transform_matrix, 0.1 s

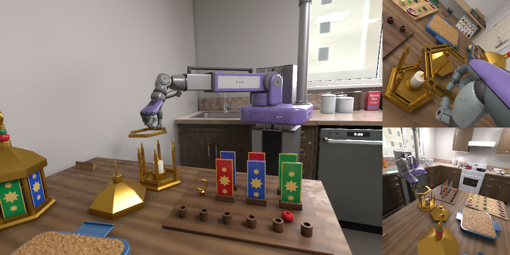R 669 -242 1035, 0 0 -100, 97 24 0, 0, tips 17 35 104, 20 60 104, 7 32 70, -8 29 64, -17 31 57. Base. Camera 1231 412 1200, -76 -62 -19, -62 78 -6
matrix: -0.239 0.971 -0.005 0.669 0.971 0.239 -0.002 -0.242 -0.001 -0.005 -1.000 1.035; gripper: 0.000; thumb: 0.017 0.035 0.104; index: 0.020 0.060 0.104; middle: 0.007 0.032 0.070; ring: -0.008 0.029 0.064; little: -0.017 0.031 0.057
base: 0.000 0.000 0.000

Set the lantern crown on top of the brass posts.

matrix: -0.231 0.973 0.006 0.670 0.973 0.231 0.001 -0.198 -0.001 0.006 -1.000 1.027; thumb: 0.019 0.048 0.096; index: 0.022 0.046 0.095; ring: -0.008 0.029 0.063
